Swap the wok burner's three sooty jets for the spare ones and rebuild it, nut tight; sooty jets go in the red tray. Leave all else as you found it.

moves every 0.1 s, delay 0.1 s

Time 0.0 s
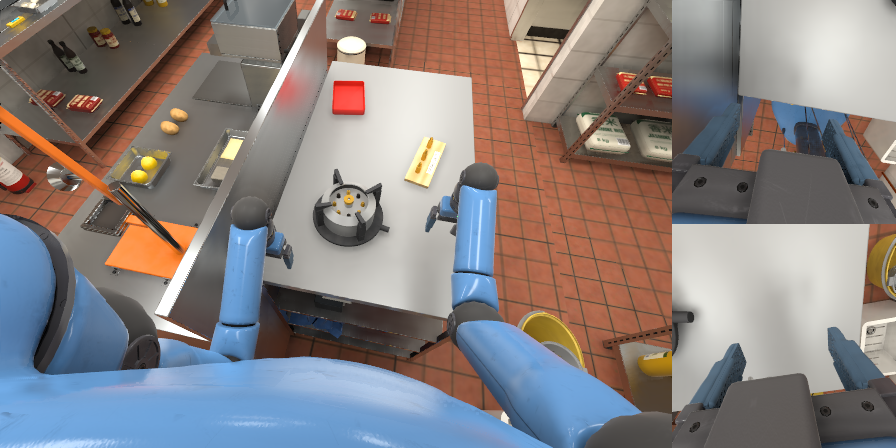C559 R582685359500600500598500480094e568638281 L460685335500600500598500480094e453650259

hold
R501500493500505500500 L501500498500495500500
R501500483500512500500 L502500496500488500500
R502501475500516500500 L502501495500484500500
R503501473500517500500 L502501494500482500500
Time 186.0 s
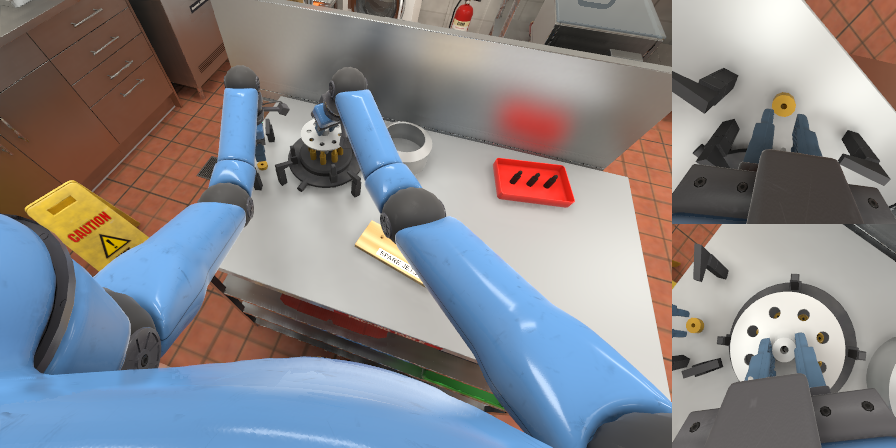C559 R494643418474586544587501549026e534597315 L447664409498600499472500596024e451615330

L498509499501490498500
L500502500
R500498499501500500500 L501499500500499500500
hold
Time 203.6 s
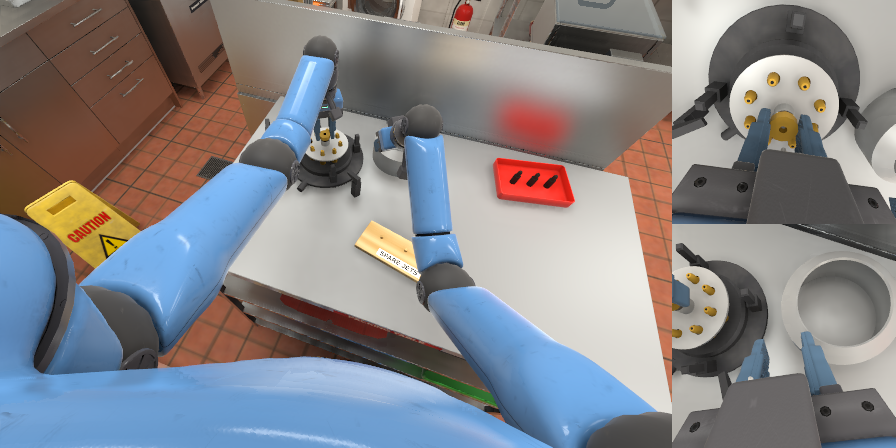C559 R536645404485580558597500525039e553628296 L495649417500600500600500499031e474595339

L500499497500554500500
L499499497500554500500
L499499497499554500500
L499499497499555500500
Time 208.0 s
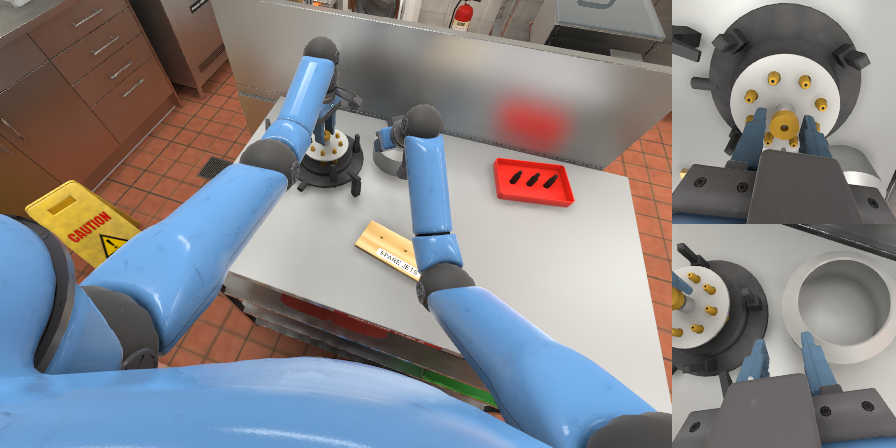C559 R536644404485580558597500525039e553628296 L495649416500600500538500592039e475595339

L500500500500446500500
L500499500500445500500
L500499500500445500500
L500500499500446500500
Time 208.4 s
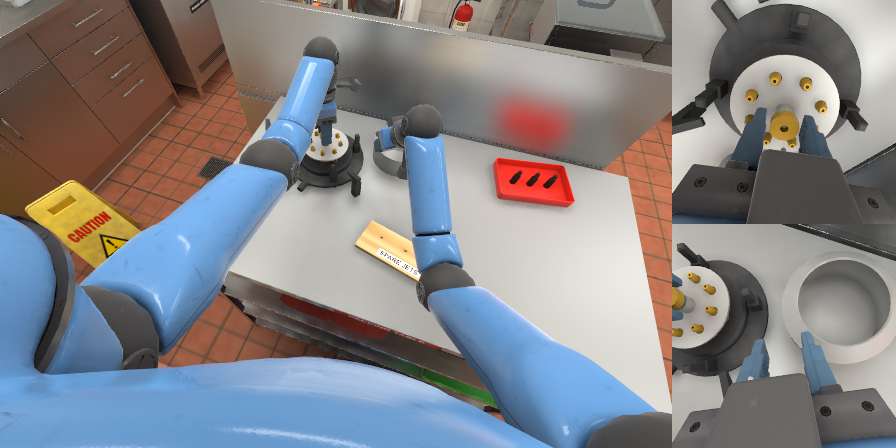C559 R536644404485580558597500525039e553628296 L495649417500600500457500590039e475595339

L500500499500446500500
L500500500500449500500
L500499500500468500500
hold
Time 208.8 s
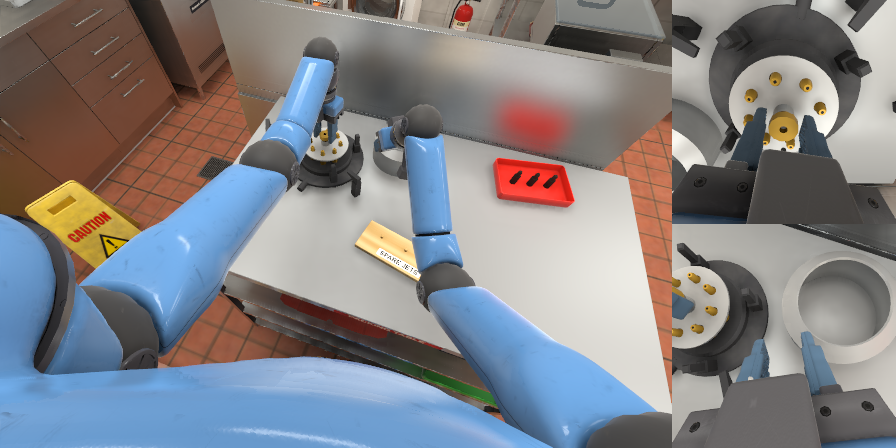C559 R536644404485580558597500525039e553628296 L495649416500600500410500543039e474595339

hold
L500500500500500500500
hold
L500499500
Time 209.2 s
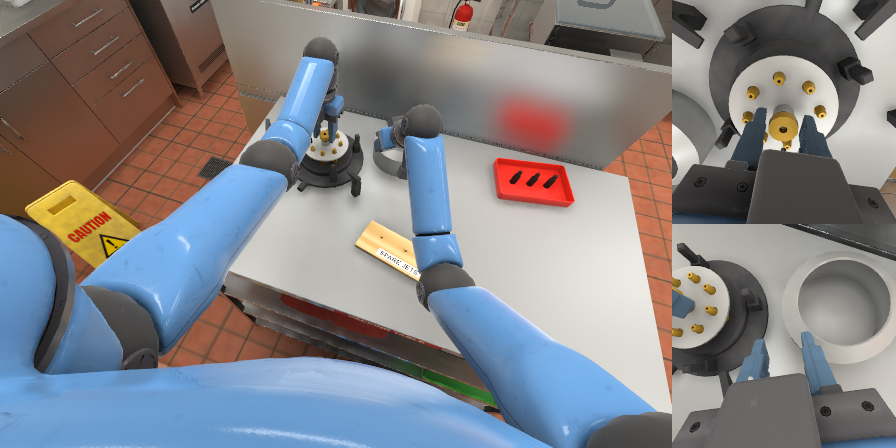C559 R536644404485580558597500525039e553628296 L495649417500600500409500542039e474595339

L500499500500500500481
L500499499500501500500
L500500499500502500500
L500500500500505500500
L500500500500511500500
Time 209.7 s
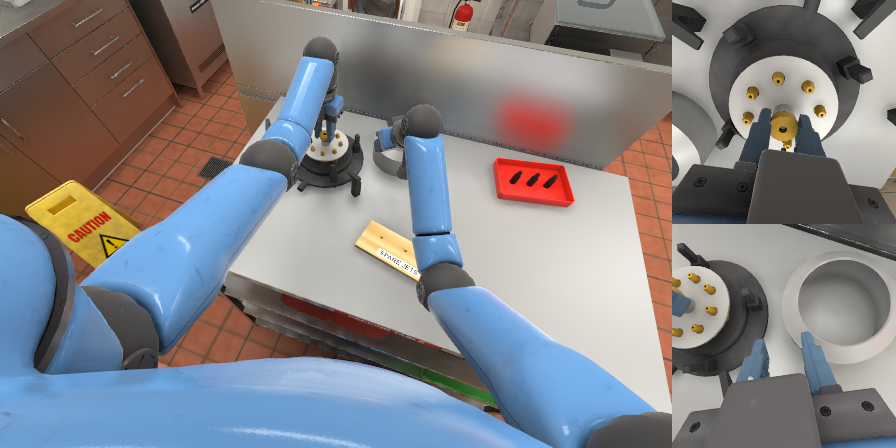C559 R536644404485580558597500525039e553628296 L495649416500600500411500545029e474595340

L500500500500528500500
L500500500500545500500
L500500500500553500500
L500500499500554500500
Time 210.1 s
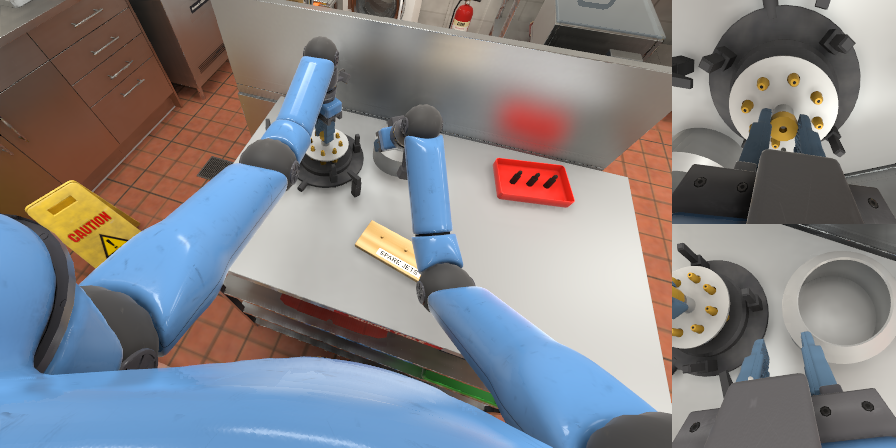C559 R536644404485580558597500525039e553628296 L495649417500600500452500588029e475595340

L501500499500555499500
L501500499500555499500
L501500499500554499500
L501500498500555499500
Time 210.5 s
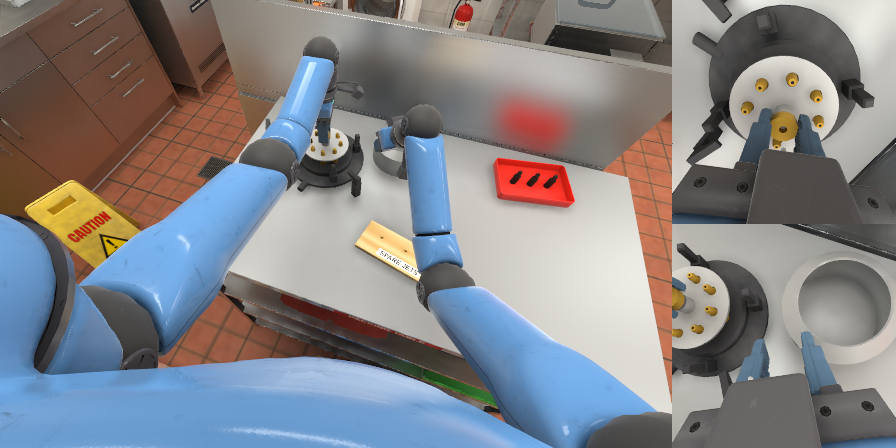C559 R536644404485580558597500525039e553628296 L495649417500600500532500595029e475594340

L501500498500555499500
L501500498500554499500
L501500497500554499500
L500500497500555499500
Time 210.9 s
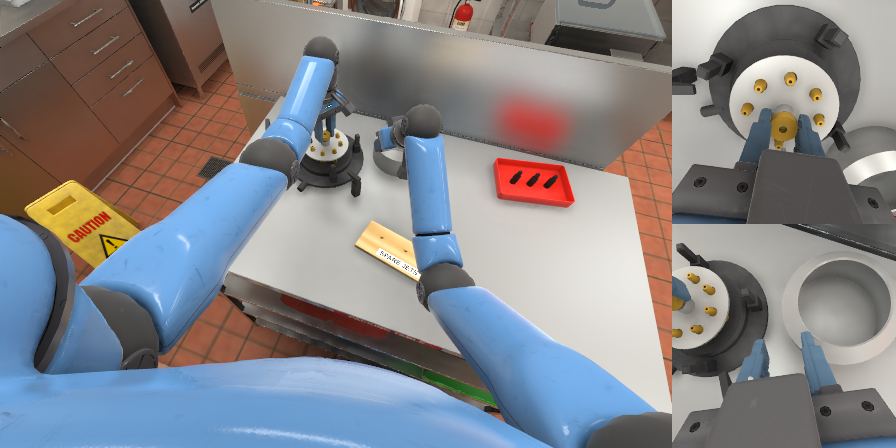C559 R536644404485580558597500525039e553628296 L495649417500600500592500540029e475595339

L500500497500555499500
L500500497500555499500
L500500497499554500500
L499500497499554500500
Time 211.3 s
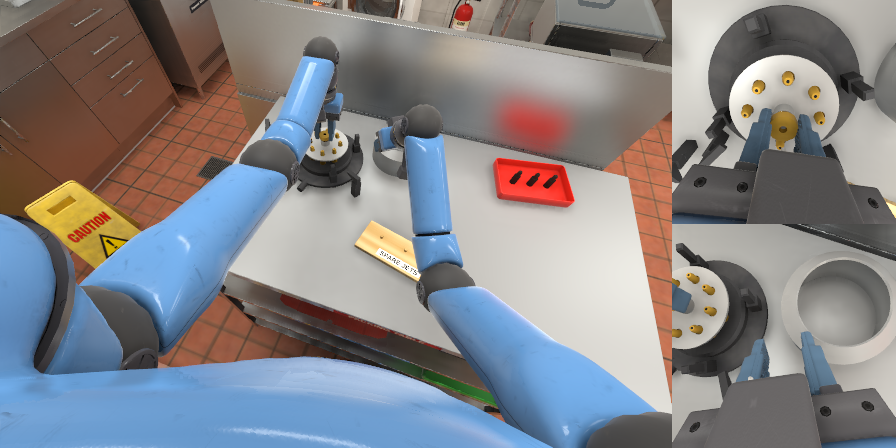C559 R536644404485580558597500525039e553628296 L495650417500600500591500458029e474595339

L499500497499555500500
L499500497500555500500
L498500497500554500500
L498500497500554500500
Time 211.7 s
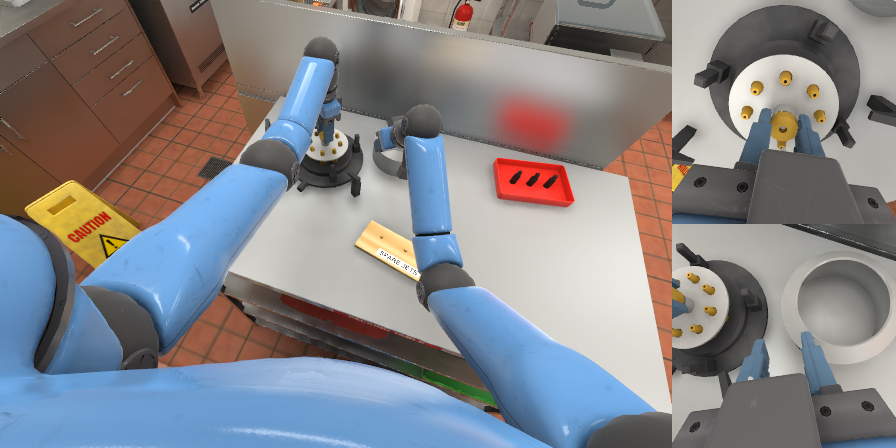C559 R536644404485580558597500525039e553628296 L495650417500600500530500405029e474595339

L498500498500554500500
L498500498500555500500
L498500499500555500500
L498500499500554500500
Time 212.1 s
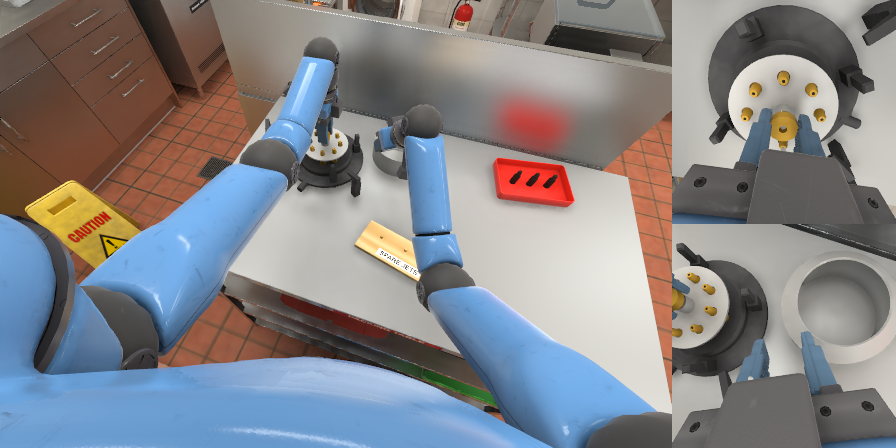C559 R536644404485580558597500525039e553628296 L495650417500600500449500414029e474595339

L498500499500554500500
L498500499500555500500
L498500500500554500500
L498500500500550500500
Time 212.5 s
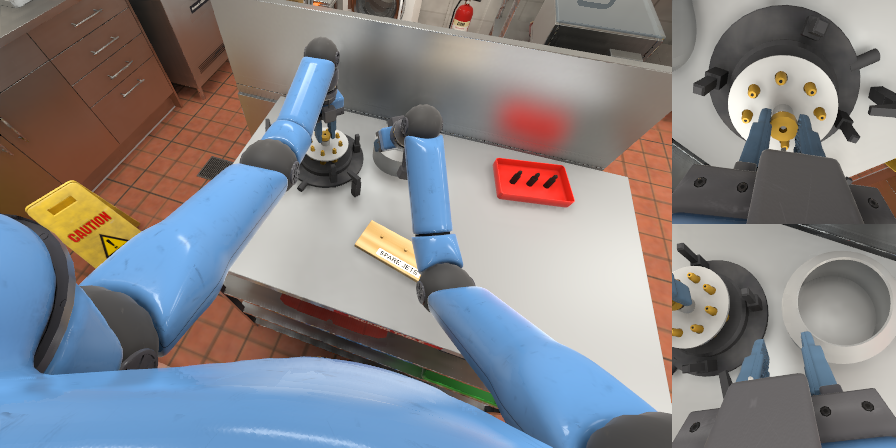C559 R536644404485580558597500525039e553628296 L495650416500600500402500479029e475595339

L499500500500531500500
L499500500500511500500
hold
hold
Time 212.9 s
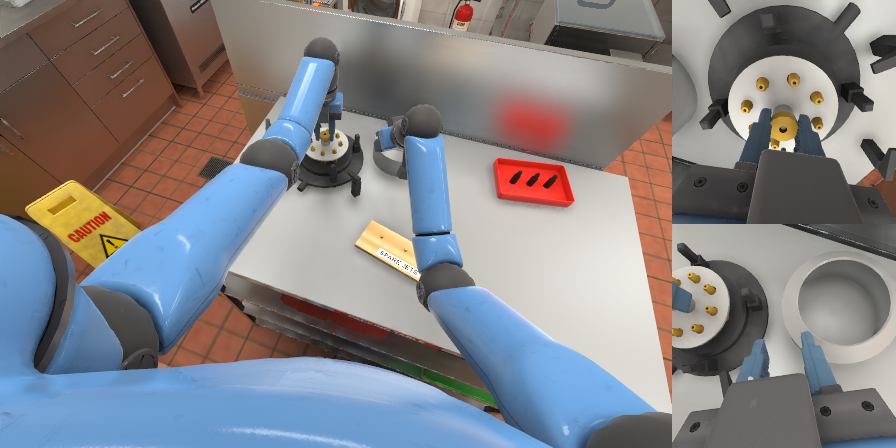C559 R536644404485580558597500525039e553628296 L495650416500600500400500507029e475595340

L499500500500499500510
L499500500500498500500
L499500500500495500500
L499500500500489500500
L500500500500472500500
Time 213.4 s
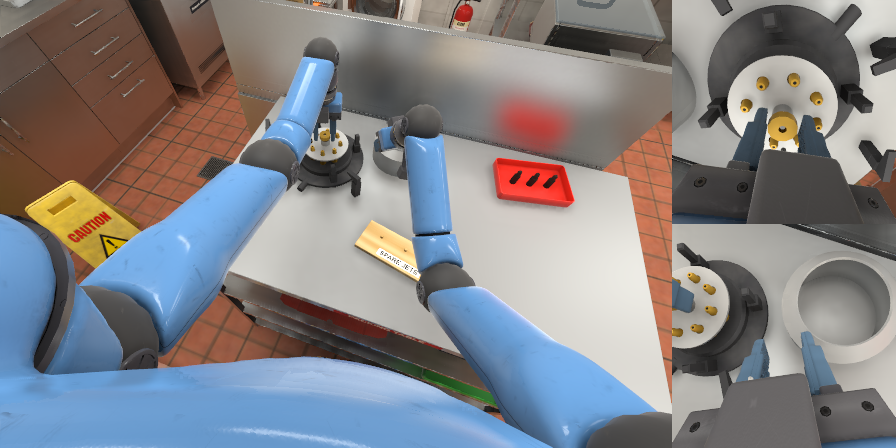C559 R536644404485580558597500525039e553628296 L495650416500600500400500501039e474595339

L501499500500455500500
L501499499500447500500
L501499499500446500500
L500500500500446500500
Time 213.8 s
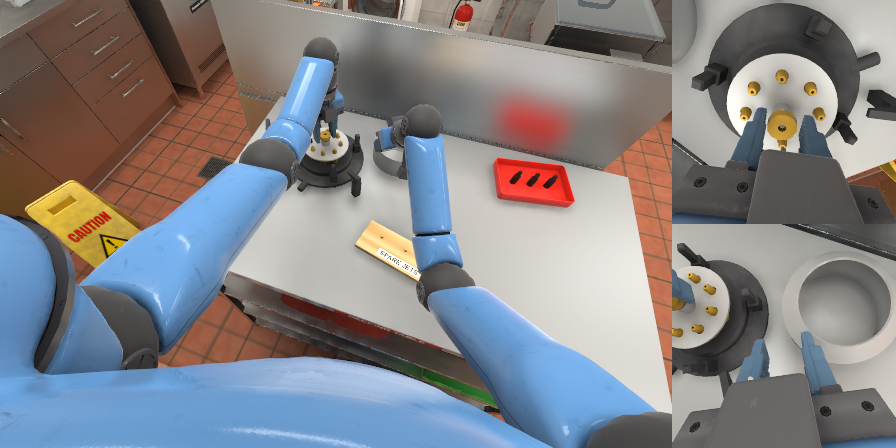C559 R536644404485580558597500525039e553628296 L495650416500600500421500438039e474595339

L500499500500445500500
L500499500500445500500
L500500499500446500500
L500500499500446500500
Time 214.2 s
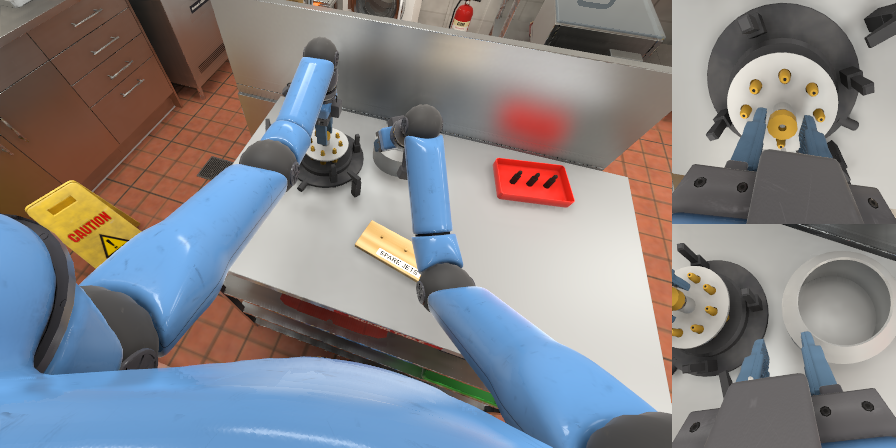C559 R536644404485580558597500525039e553628296 L495650417500600500493500400039e474596339

L500500500499446500500
L500499500499445500500
L500499500500445500500
L500500499500446501500
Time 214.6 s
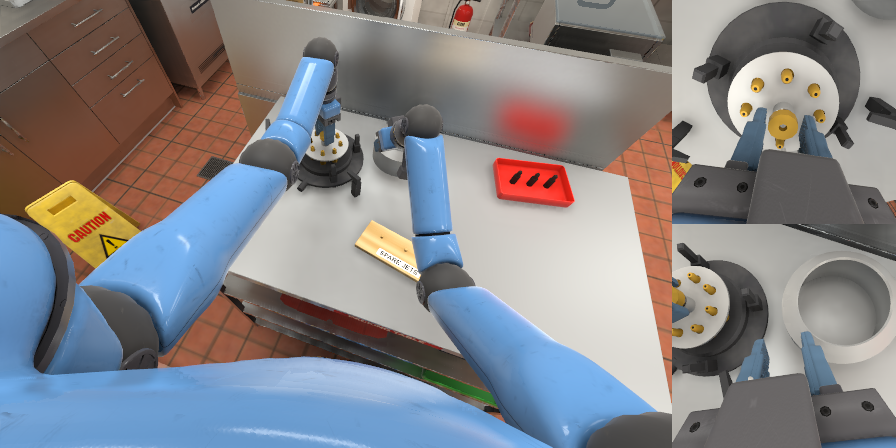C559 R536644404485580558597500525039e553628296 L495650417501600500569499428039e474595339

L500500499500446500500
L500499500500446500500
L499499500499446500500
L500499500500446500500
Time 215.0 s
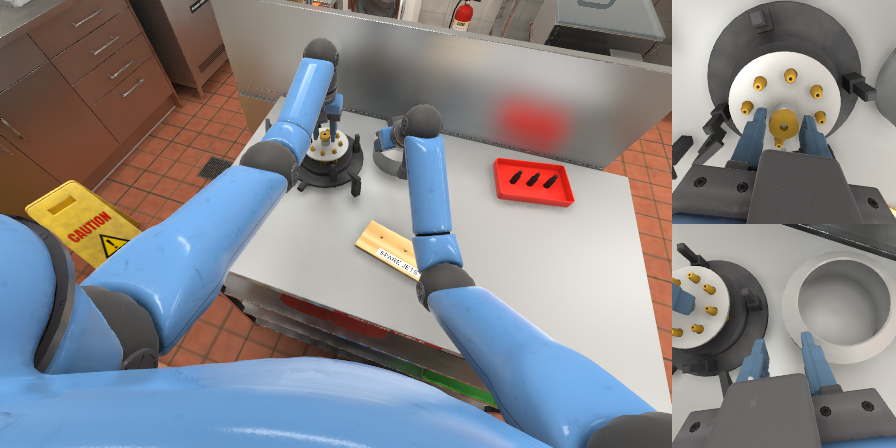C559 R536644404485580558597500525039e553628296 L495650416500600500600500503039e474595340

L500500500500445500500
L500500499500445500500
L500499500500446500500
L500500499500446500500
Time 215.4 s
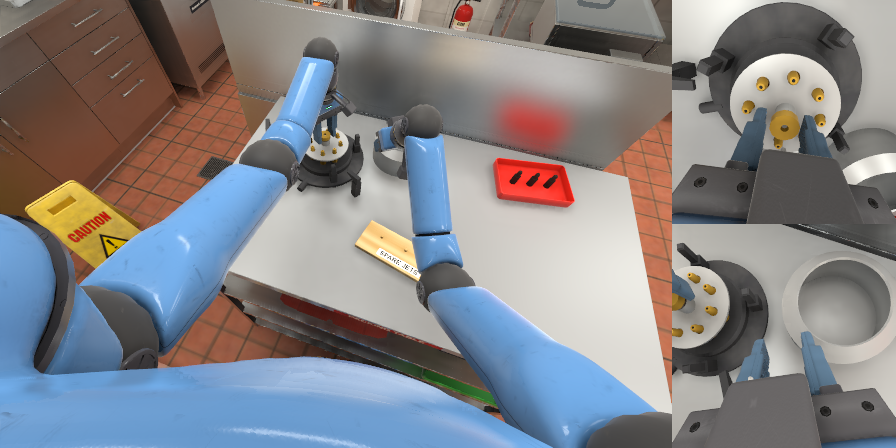C559 R536644404485580558597500525039e553628296 L495650416500600500565500576039e474595339

L500499500500445500500
L500500500500445500500
L500499500500446500500
L500500499500446500500
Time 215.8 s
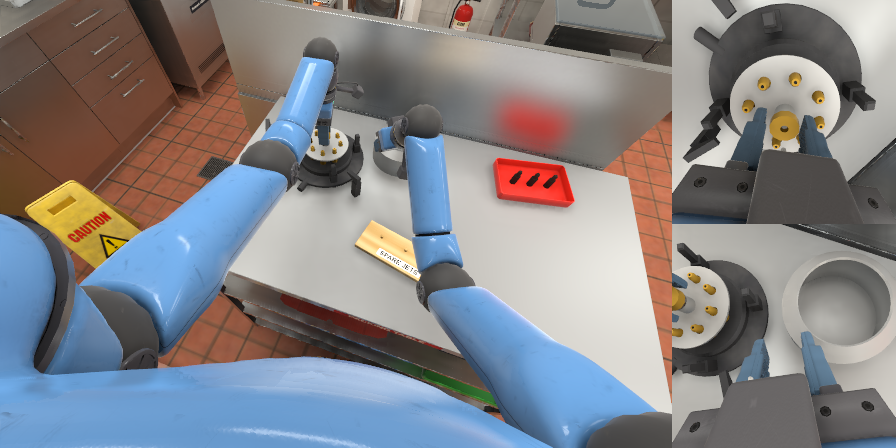C559 R536644404485580558597500525039e553628296 L495650417500600500487500599039e474595339

L500500500500445500500
L500500500499445500500
L500499500500449500500
L500499499500469500500
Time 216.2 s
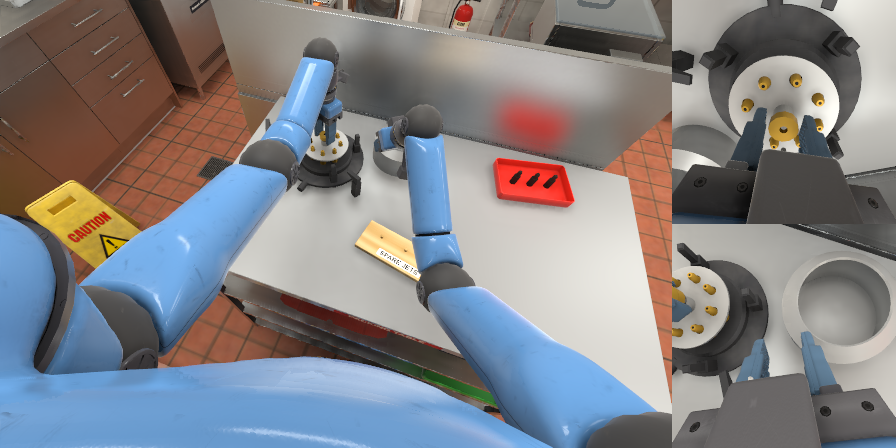C559 R536644404485580558597500525039e553628296 L495650417500600500418501558039e474595339

L500500499500490500500
hold
hold
L500499500500501500481
L500499500500502500500
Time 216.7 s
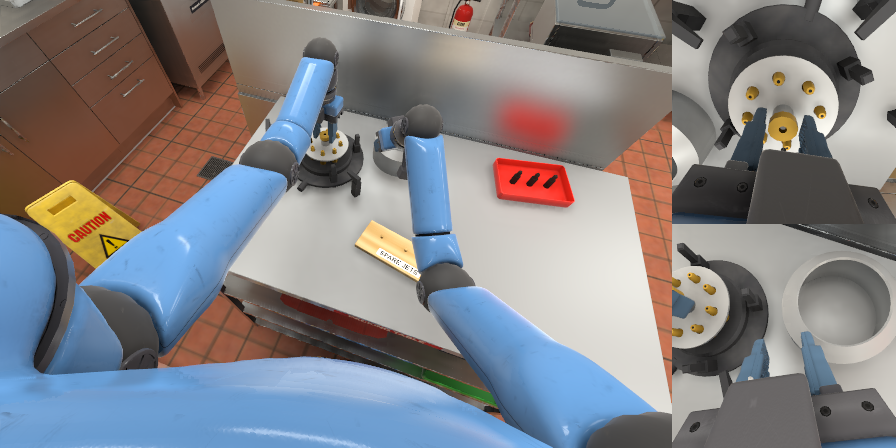C559 R536644404485580558597500525039e553628296 L495650416500600500409500542039e474595339

L500499500500504500500
L500500499500510500500
L500500499500528500500
L500500499500546500500
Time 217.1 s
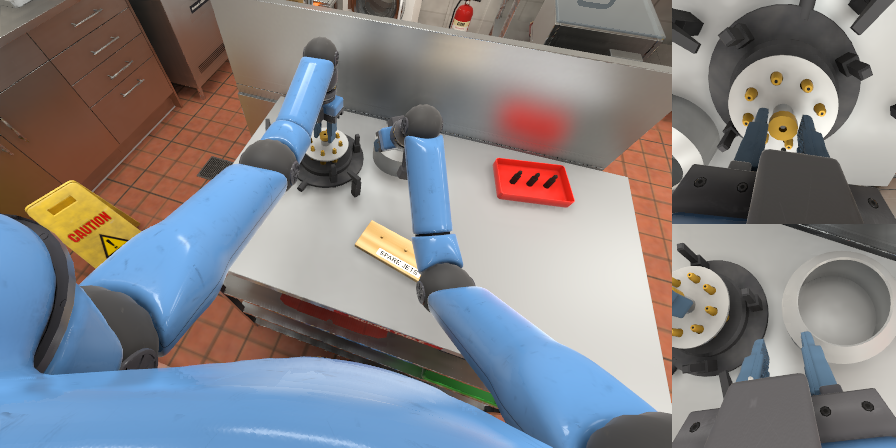C559 R536644404485580558597500525039e553628296 L495650417500600500416500555031e474595339

L500500499500553500500
L500500499500554500500
L500500499500555500500
L500500499500555500500
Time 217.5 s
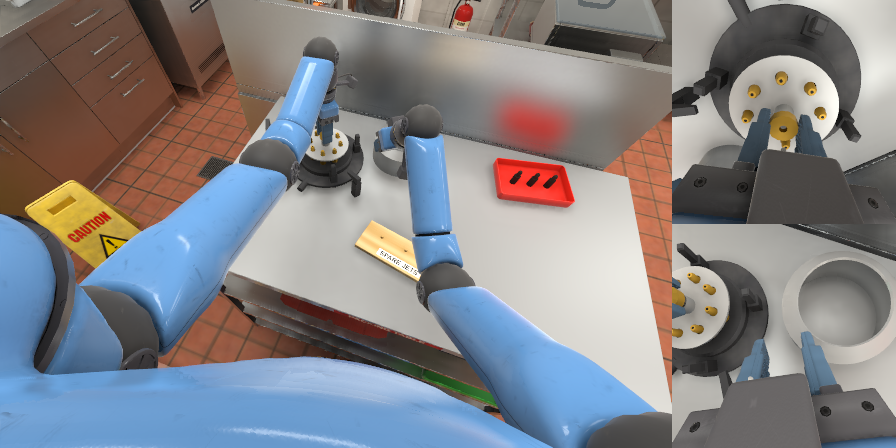C559 R536644404485580558597500525039e553628296 L495650417500600500481500598031e474595339

L500500499500554500500
L500500498500554499500
L500500498500555499500
L500500498500555500500
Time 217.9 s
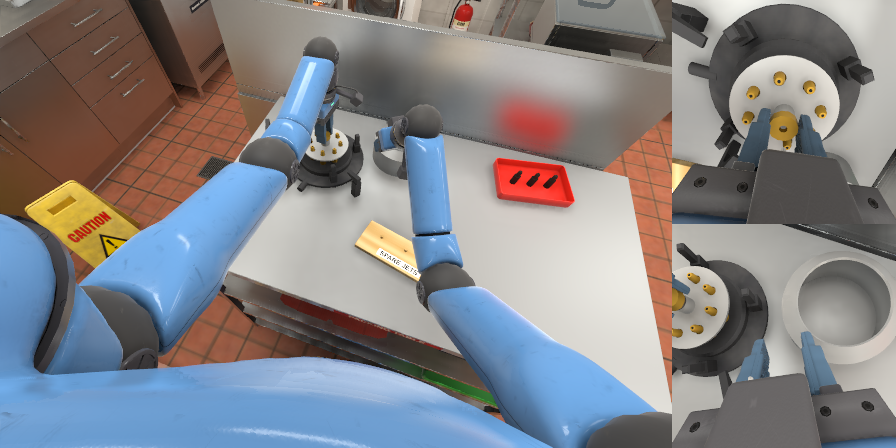C559 R536644404485580558597500525039e553628296 L495650417500600500560500580031e474595339

L500500498500555500500
L500500498500554499500
L500500497500554499500
L500500497500554499500
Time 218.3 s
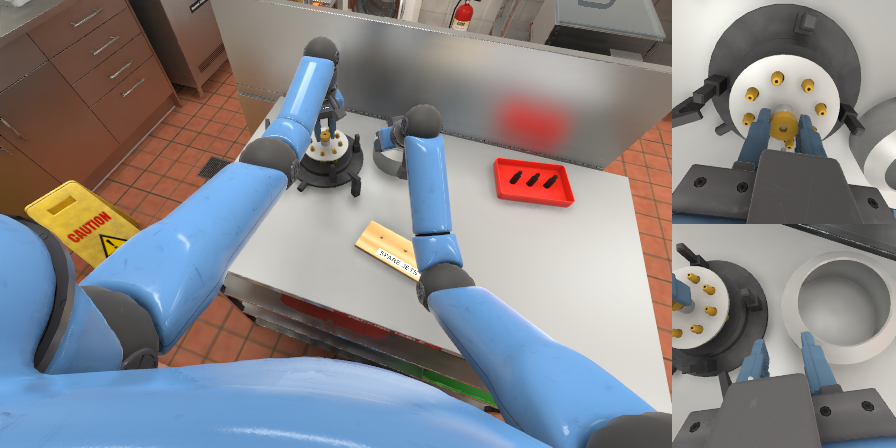C559 R536644404485580558597500525039e553628296 L495650417500600500600500509031e474595339

L499500497500555500500
L499500497500555500500
L499500497500554500500
L499500498500554500500
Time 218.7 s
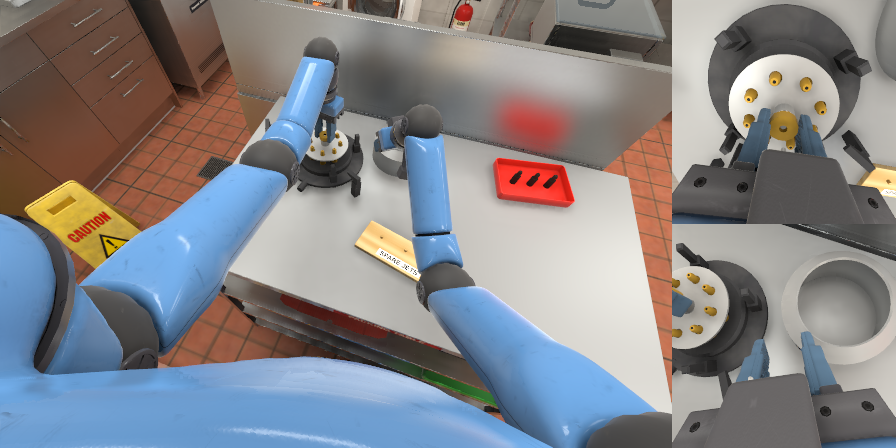C559 R536644404485580558597500525039e553628296 L495650417500600500574500432031e474595339

L499500498499555500500
L498500498500555500500
L498500498500554500500
L498500498500554500500
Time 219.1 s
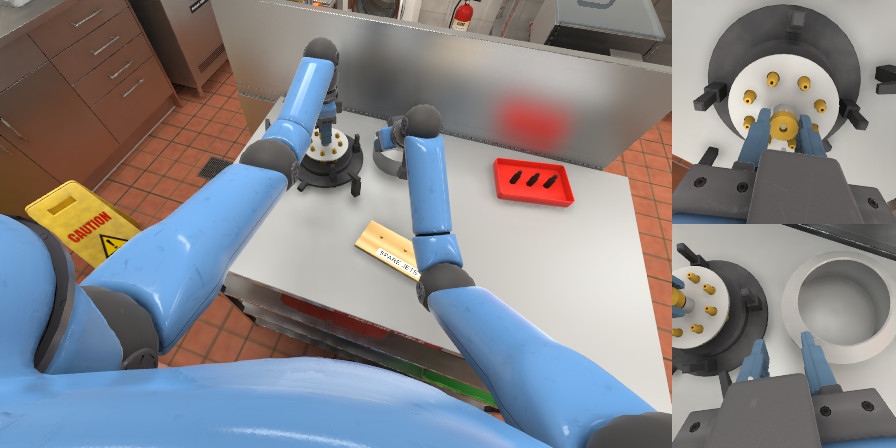C559 R536644404485580558597500525039e553628296 L495650417501600500499500400031e474595339

L498500498500555500500
L498500499500555500500
L498500499500554500500
L499500499501554500500
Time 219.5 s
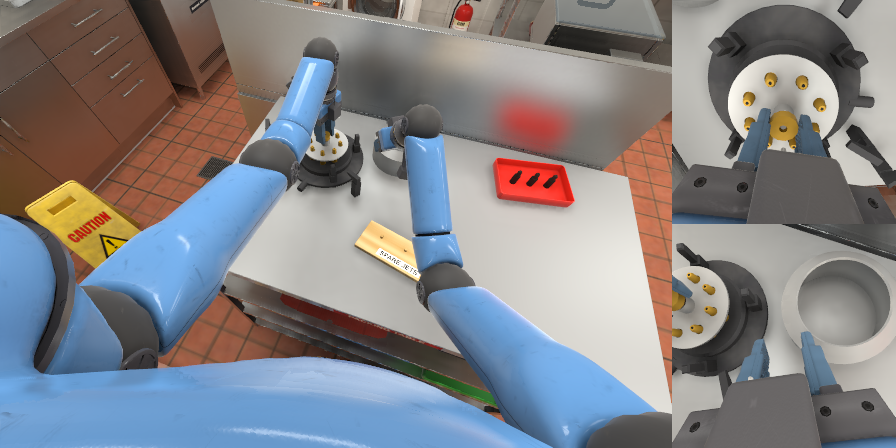C559 R536644404485580558597500525039e553628296 L495650417501600499425500433031e474595340

L499500499501555500500
L499500499500551500500
L499500499500531500500
L499500499500511500500
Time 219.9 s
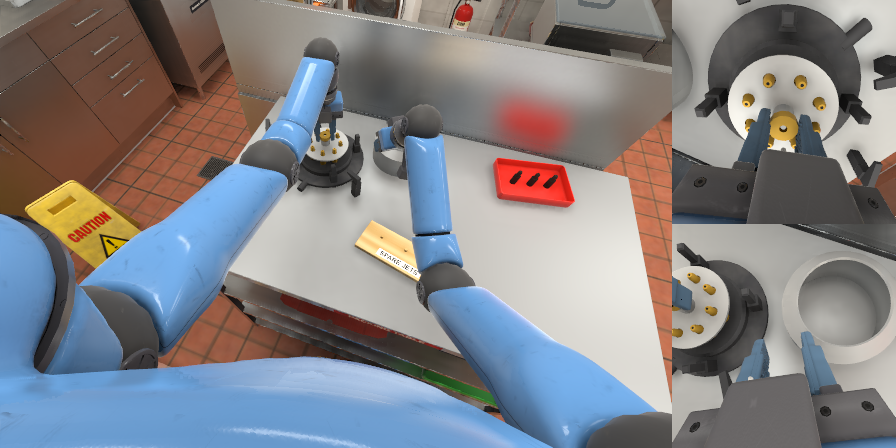C559 R536644404485580558597500525039e553628296 L495650416500600500400500503031e475595339

hold
hold
L499500499500499500510
L499500499500498500508
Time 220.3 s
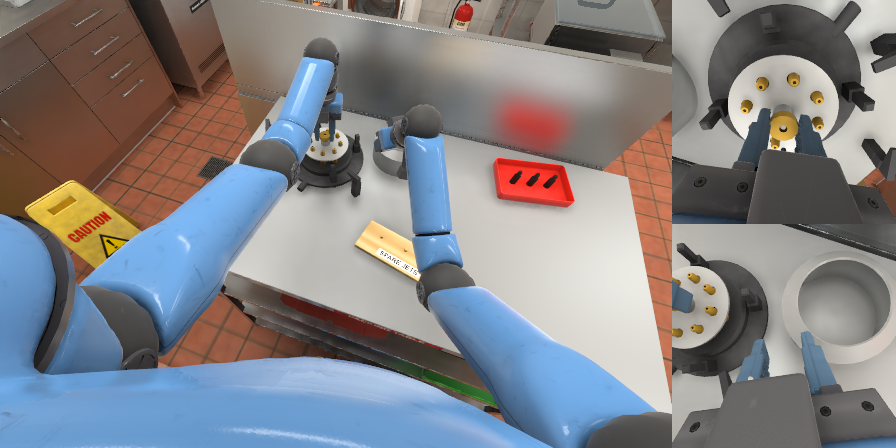C559 R536644404485580558597500525039e553628296 L495650416500600500400500508031e474595339

L499500499500495500500
L499500499500489500500
L500500500500472500500
L500499500500456500500
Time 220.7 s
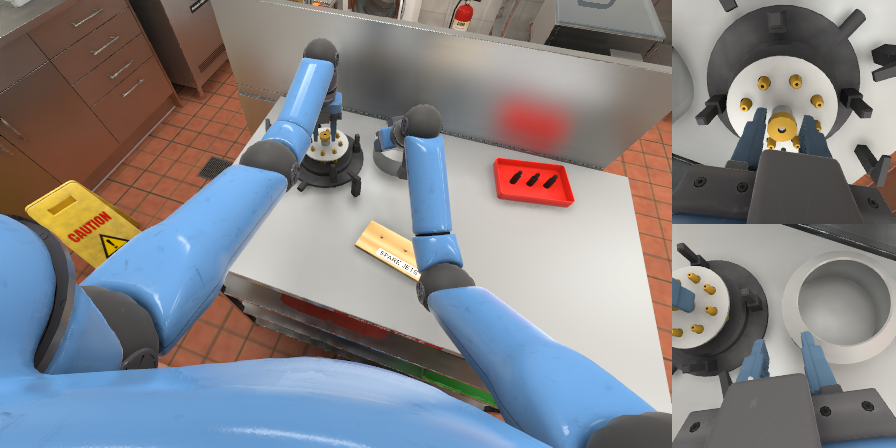C559 R536644404485580558597500525039e553628296 L495650416500600500401500485039e475595339

L500499500500449500500
L500500500500448500500
L500500500500448500500
L500499500500448500500
